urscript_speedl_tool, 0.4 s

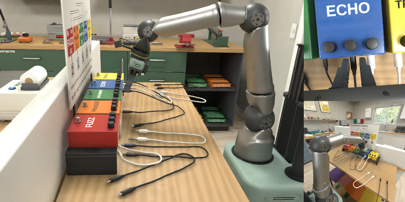R -84 317 977, -33 94 -2, -7 0 100, 18. Camera 409, 1 35 94, 100 -3 0

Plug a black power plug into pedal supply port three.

speedl(in_tool([0.000, -0.023, -0.047, 0.02, 0.01, -0.03]), a=5)
rq_move(214)
